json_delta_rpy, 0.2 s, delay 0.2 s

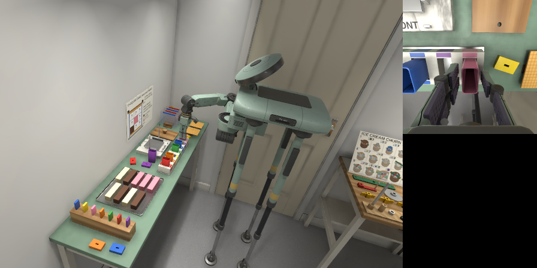R 510 -96 89, 1 0 -100, -2 -100 0, 38. Base. Camera 173 1206 947, 14 -84 -53, -96 -25 14

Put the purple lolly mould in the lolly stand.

{"arm": {"position": {"x": 0.3, "y": 0.0, "z": 15.7}}}
